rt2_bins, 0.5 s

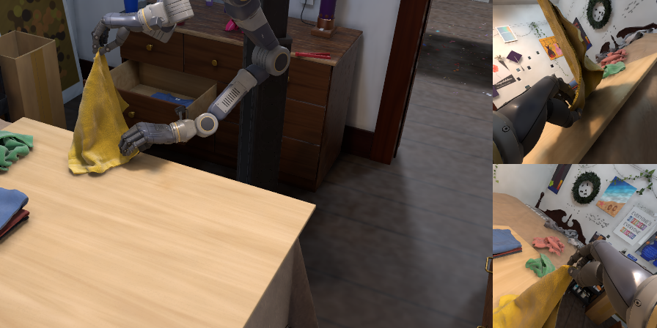R 438 195 334, 50 -10 -86, 79 -35 50, 0, tips 19 46 122, 26 60 126, 4 54 124, -12 51 122, -28 53 109. L 395 248 45, 73 -5 -69, -69 -11 -72, 13, tips 16 -36 123, 21 -63 125, 4 -65 125, -12 -64 122, -27 -66 109. Base. Camera 597 1699 943, -31 -78 -54, -94 33 5

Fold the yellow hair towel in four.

0 128 128 128 128 128 128 255 128 128 128 128 128 128 128 128 128 128 128 128 128 128 128 128 127 130 128 128 128 230 128 126 128 128 130 128 128 131 128 128 130 128 128 131 128 128 128 128
